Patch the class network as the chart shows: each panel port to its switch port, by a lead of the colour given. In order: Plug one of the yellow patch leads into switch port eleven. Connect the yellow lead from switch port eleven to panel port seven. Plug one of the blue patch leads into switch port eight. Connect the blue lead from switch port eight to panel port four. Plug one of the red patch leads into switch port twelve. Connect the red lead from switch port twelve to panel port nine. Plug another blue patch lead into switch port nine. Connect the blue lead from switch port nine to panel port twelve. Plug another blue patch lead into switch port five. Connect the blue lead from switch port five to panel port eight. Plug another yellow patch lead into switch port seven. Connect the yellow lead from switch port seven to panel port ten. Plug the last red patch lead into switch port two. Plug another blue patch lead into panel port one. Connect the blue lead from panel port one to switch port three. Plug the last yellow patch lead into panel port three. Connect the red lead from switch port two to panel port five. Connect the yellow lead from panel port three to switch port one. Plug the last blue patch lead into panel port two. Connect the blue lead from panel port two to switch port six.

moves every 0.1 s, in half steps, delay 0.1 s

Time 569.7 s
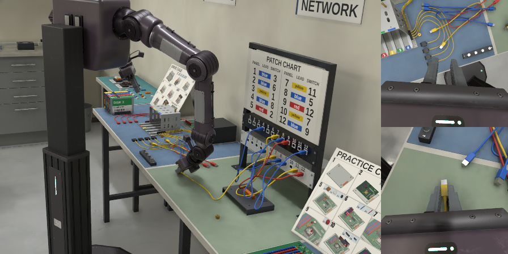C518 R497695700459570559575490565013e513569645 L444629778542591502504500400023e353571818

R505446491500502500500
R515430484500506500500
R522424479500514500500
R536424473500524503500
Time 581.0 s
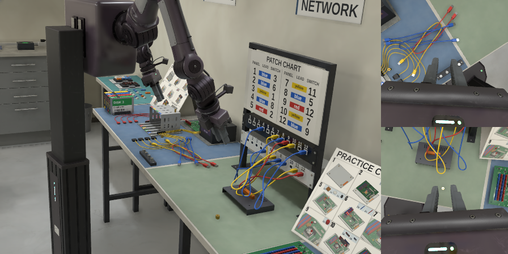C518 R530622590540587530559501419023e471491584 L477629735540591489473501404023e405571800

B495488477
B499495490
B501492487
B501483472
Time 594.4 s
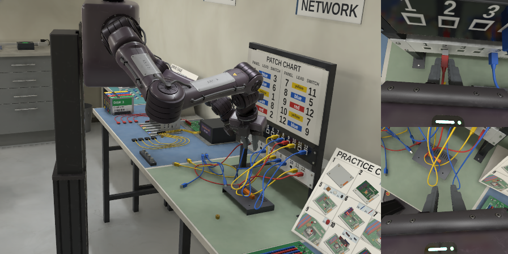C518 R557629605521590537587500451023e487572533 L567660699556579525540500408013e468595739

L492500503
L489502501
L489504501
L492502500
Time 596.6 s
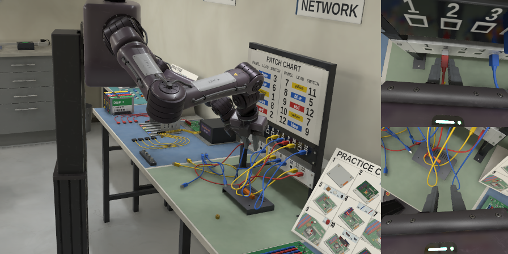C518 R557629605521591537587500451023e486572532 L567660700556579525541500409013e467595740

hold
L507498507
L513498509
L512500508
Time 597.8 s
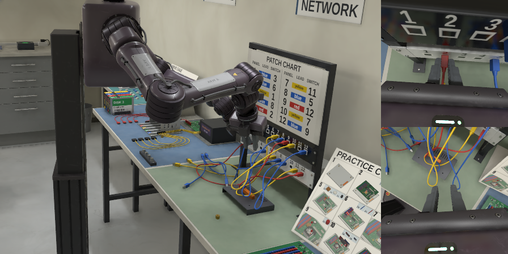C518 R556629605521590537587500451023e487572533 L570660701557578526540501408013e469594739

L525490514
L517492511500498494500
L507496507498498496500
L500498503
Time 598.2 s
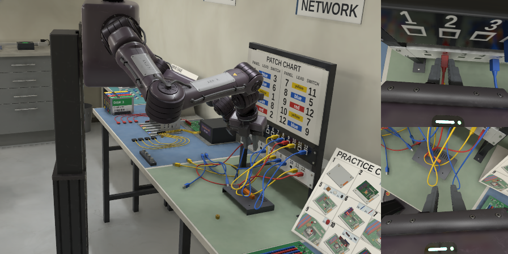C518 R557629605521591537587500451023e487572533 L570660701556579525540500409013e469595739

L494498500500498497500
L494498500
L494498500500500500500
hold
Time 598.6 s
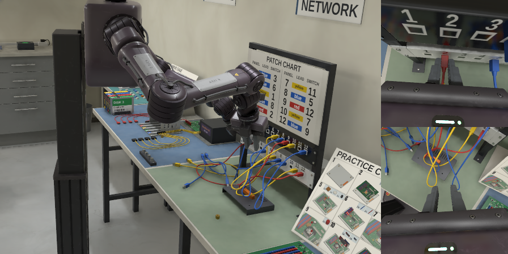C518 R557629605521591537587500451023e486572532 L570660701557578526541500409013e468595740

hold
L494500500500500500510
hold
hold
hold
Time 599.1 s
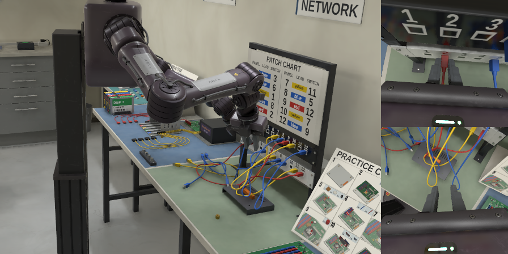C518 R557629605521591537587500451023e486572532 L569660701557578526541500409022e468595740

L496496502
L483486495e500496506
L465474487
L450464481
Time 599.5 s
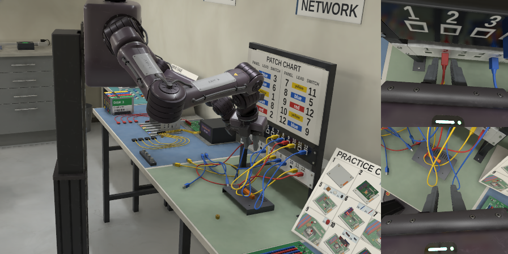C518 R557629605521591537587500451023e486572532 L567658699557578526541500409023e466594741

L434462475
L421460468
L416460464500500500486
L418466466500504500500
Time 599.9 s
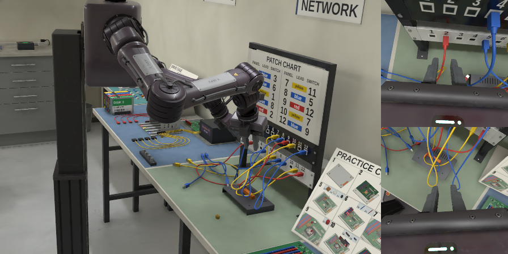C518 R557629605521591537587500451023e486572532 L552650693557578525541500409023e459596745

L425474467499508501500
L444488473499516504500
L462500479500526506500
L474508481499534504500
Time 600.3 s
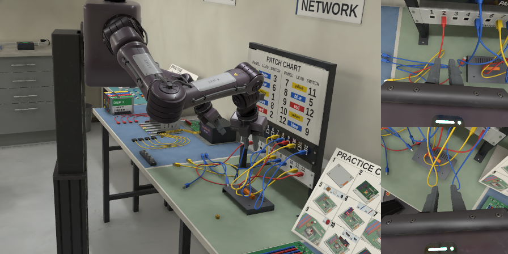C518 R557629605521591537587500451023e486572532 L538645686558580519532500405008e452596748

L477510484497536506500e478498512
L479510484499536507500e478502507
L478512483500538508500e482500505
L478514483500538508500e489498506
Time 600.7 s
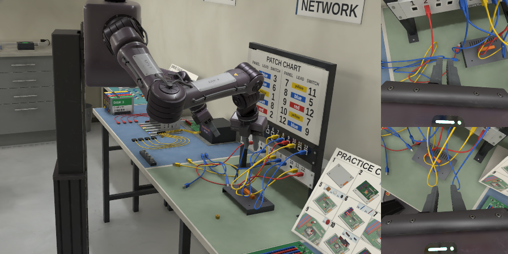C518 R557629605521591537587500451023e486572532 L533647682557582503504500400008e448595751

L479514484499536507500
L479512484500536506500
L479512484502536507500
L478512483502536507500
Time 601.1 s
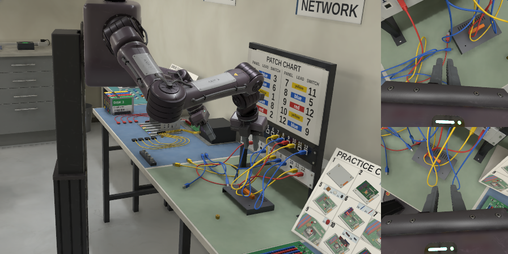C518 R557629605521591537587500451023e486572532 L529650678551585487476500403008e447594753

L479512484502536507500
L484512485503538506500
L491510486503538506500
L497512492505536507500
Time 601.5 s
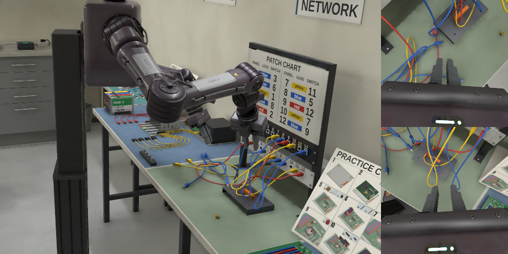C518 R557629605521591537587500451023e486572532 L525653674541588476449500414008e450593753

L501512493505536507500
L504510493504536504500
L504510493504536504500
L503512494506536505500
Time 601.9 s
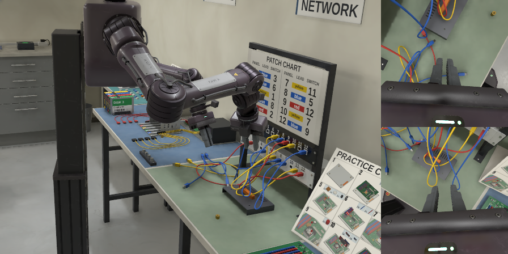C518 R557629605521591537587500451023e486572532 L526656672529590469427500431008e456592751

L503512494506536505500
L504510493506536503500
L504510493506538503500
L504510493507536504500
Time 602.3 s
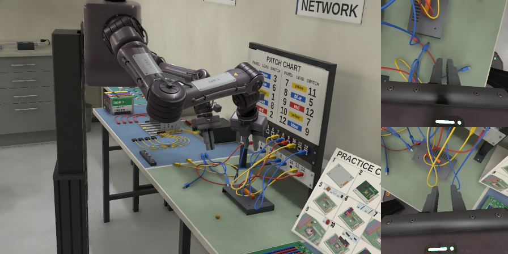C518 R557629605521591537587500451023e486572532 L527659670517593466411500455008e464591747

L503512494509536502500
L504514496507536501500
L508518497504532501515
L517532499504522501500
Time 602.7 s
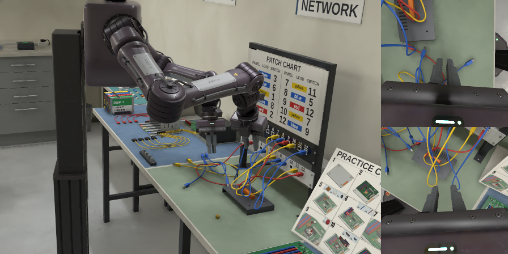C518 R557629605521591537587500451023e486572532 L529662669506594468402500481008e472590742

L526546502503512500500
L533556506
L534558510
L527544509
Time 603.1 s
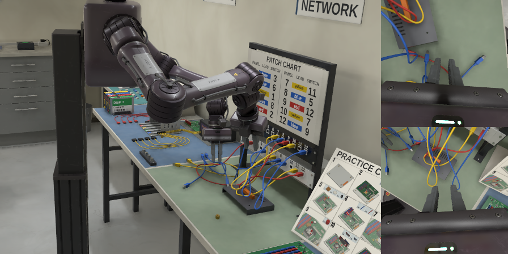C518 R557629605521591537587500451023e486572532 L535673669503595469401499489023e477591735

L516530506
L506514503
hold
hold
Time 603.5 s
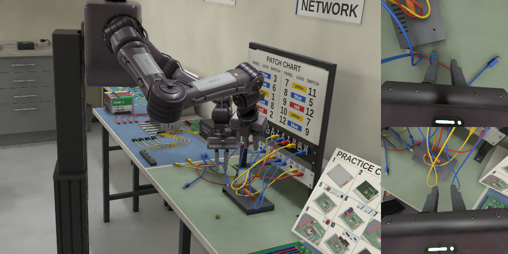C518 R557629605521591537587500451023e486572532 L539679670503595469401500489023e478591733

hold
hold
hold
L506512500505506488500
L514524499509514478500
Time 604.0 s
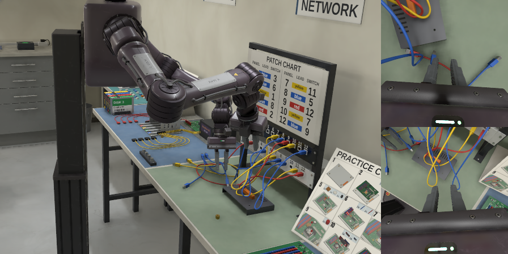C518 R557629605521591537587500451023e486572532 L540679670504595469401501490023e478591733

L517532499510516471500
L518534501510514471500
L513534506506510478500
L510530509502504489500
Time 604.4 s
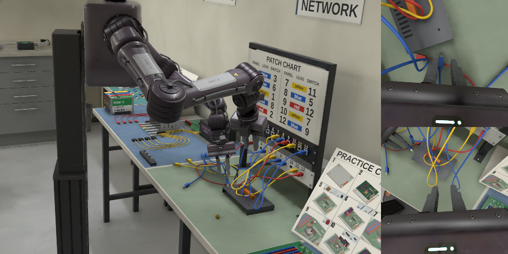C518 R557629605521591537587500451023e486572532 L544687670520595475402521502023e475593733

L506524511501502496500
L505516507
L500508506
hold
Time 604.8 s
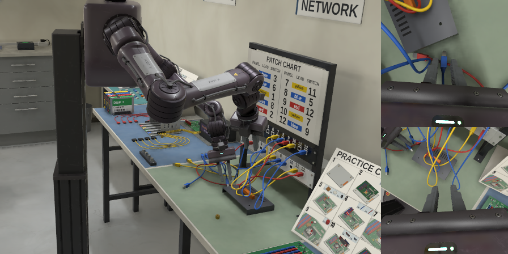C518 R557629605521591537587500451023e486572532 L545692672522594476403524503023e476594732

hold
hold
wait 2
L497498500499500499477
hold
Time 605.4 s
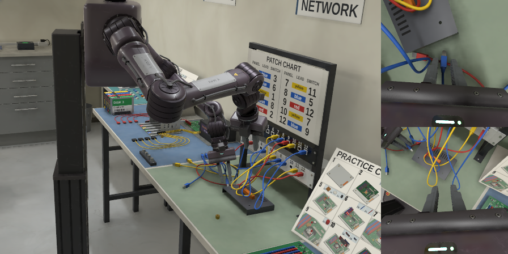C518 R557629605521591537587500451023e486572532 L545692671523594475403524503023e475594732

hold
hold
hold
hold
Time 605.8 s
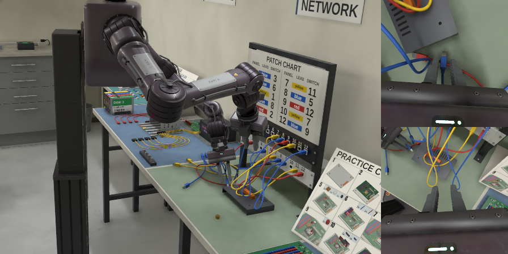C518 R557629605521591537587500451023e486572532 L545692671523594475403525503012e475594732

hold
hold
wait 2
L486480501
L474458498
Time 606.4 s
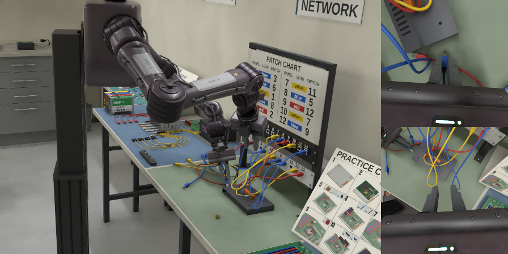C518 R557629605521591537587500451023e486572532 L545692671523594475403524503011e474594733

L466446496e490486534
L462440495
L460440496500498503500
L463448496499496504500
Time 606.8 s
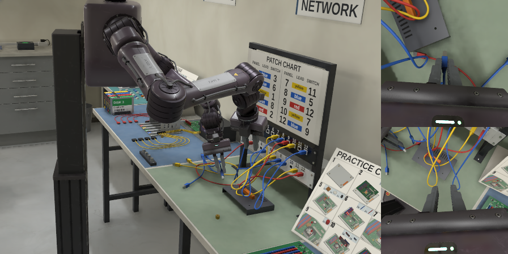C518 R557629605521591537587500451023e486572532 L538679670523594475403525503011e471591741

L470460500493492510500
L473472505491488516500
L478480510487486518500
L481484509485484519500
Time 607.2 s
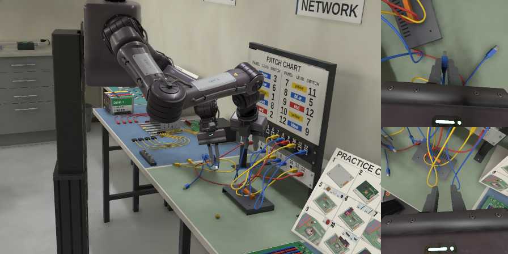C518 R557629605521591537587500451023e486572532 L531671670517594472401516495011e469590745

L479484511484482521500
L479486511482480519500
L481486509481480518500
L481484512481480518500
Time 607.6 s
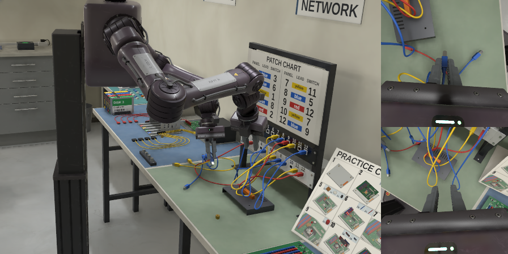C518 R557629605521591537587500451023e486572532 L528668672508592461402500479011e465590747

L481484512481480518500
L479486511480478517500
L479488511478478515500
L481486512479478514500
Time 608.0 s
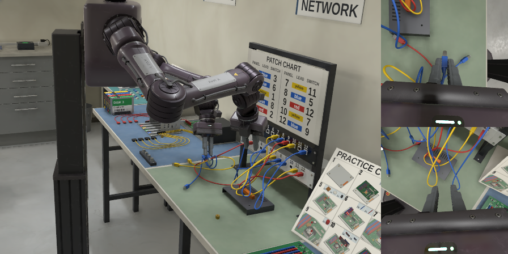C518 R557629605521591537587500451023e486572532 L524665675504586449408483465011e459590751

L481484509479476514500
L481486509478476512500
L479486511478476512500
L478486510478476512500
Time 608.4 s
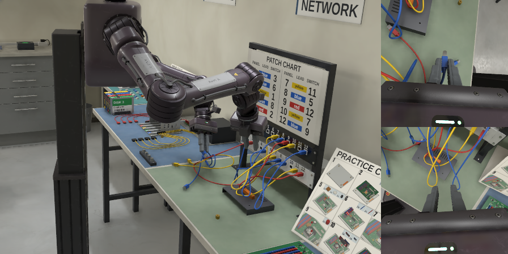C518 R557629605521591537587500451023e486572532 L520662677506577436418467453011e451590755

L478486510476474511500
L479486511475474510500
L479486511476474508500
L478486510476472508500
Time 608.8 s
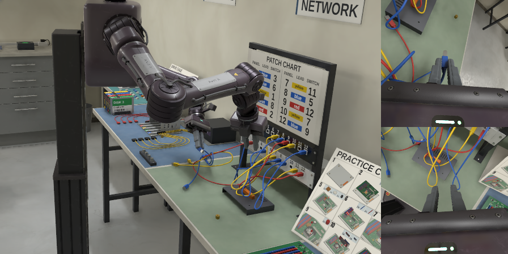C518 R557629605521591537587500451023e486572532 L516659679514565425432451445011e439589758

L479486508476472508500
L479486508478472507500
L479486508478472507500
L482486511476470505500
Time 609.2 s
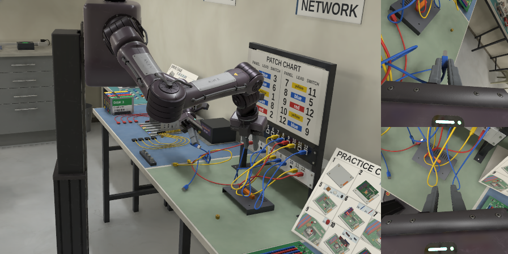C518 R557629605521591537587500451023e486572532 L511656681527553420448438442011e426587760

L491484513478470507500e456488503
L501482514479472508500
L515480516481472509500
L522478517481472509500
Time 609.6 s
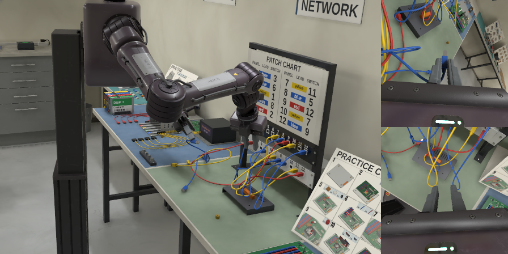C518 R557629605521591537587500451023e486572532 L511653684542542420465426443011e418586760

L525476517481472509500
L526476519481472509500
L526476519479472508500
L525478520480472507500
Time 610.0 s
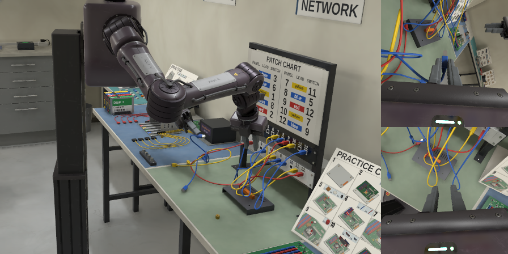C518 R557629605521591537587500451023e486572532 L517648688557533425483415449011e412587758

L525478520479472505500
L526476519478474504500
L526476519479474502500
L526476519480472501500
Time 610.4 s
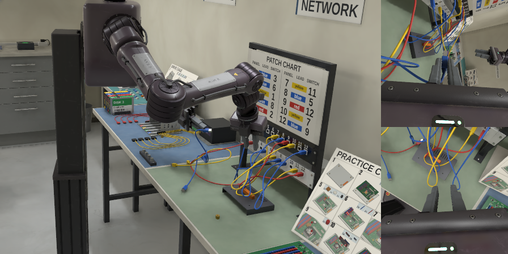C518 R557629605521591537587500451023e486572532 L524643693570524433496408462011e407590753

L526476519479472500500
L526476519479472500500
L526476519479472500500
L526478519479472497500
